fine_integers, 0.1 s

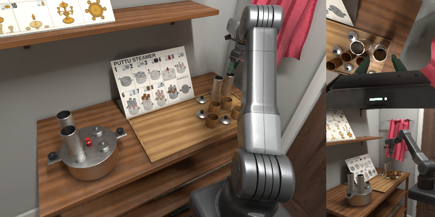R 665 -367 183, 13 7 -99, 49 -87 0, 64. Base. Camera -124 322 703, 73 -27 -63, -35 -94 -1
66488,-36731,18302,-29951,-7752,-2202,6395,0,0,0

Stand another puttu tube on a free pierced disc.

66517,-36723,17816,-29969,-7753,-2219,6395,15,-8,0
